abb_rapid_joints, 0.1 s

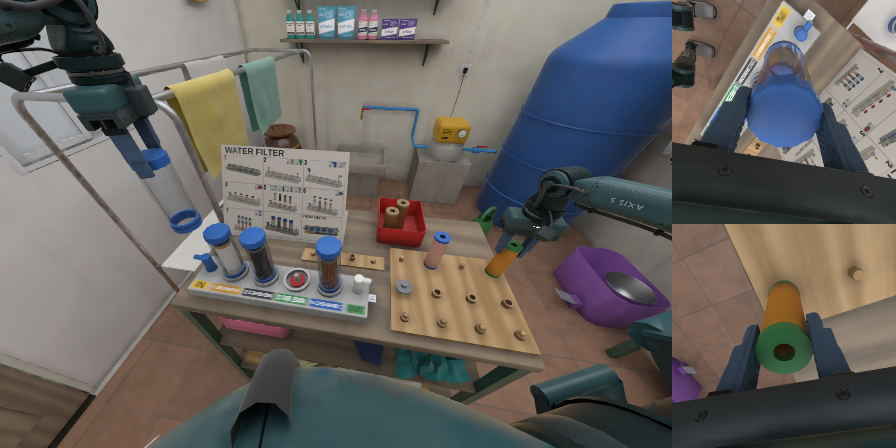R joints 87 84 -101 83 -88 75 -151, 395 -558 109, 1 0 -100, 50 87 1, 40. L joints 116 32 -100 69 -71 102 128, 541 217 378, 0 0 -100, 100 1 0, 57. Torso joints 466. Base. Head -13 42. Camera 111 -19 560, 72 -17 -67, -22 -98 0
T_ROB_R: MoveAbsJ [86.5,83.6,-101.4,83.0,-88.4,74.8,-151.0], vmax, fine, tool0;
T_ROB_R: g_MoveTo 39.6;
T_ROB_L: MoveAbsJ [116.0,32.4,-99.6,69.3,-70.9,101.9,127.8], vmax, fine, tool0;
T_ROB_L: g_MoveTo 57.0;
Set_torso [465.5];
Set_base [0.0,0.0,0.0];
Set_head [-12.8,42.0];

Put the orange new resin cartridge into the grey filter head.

T_ROB_R: MoveAbsJ [87.3,84.0,-100.7,83.5,-88.5,76.2,-151.0], vmax, fine, tool0;
T_ROB_R: g_MoveTo 0.0;
T_ROB_L: MoveAbsJ [116.0,32.5,-99.5,69.3,-70.9,101.9,127.9], vmax, fine, tool0;
T_ROB_L: g_MoveTo 47.2;
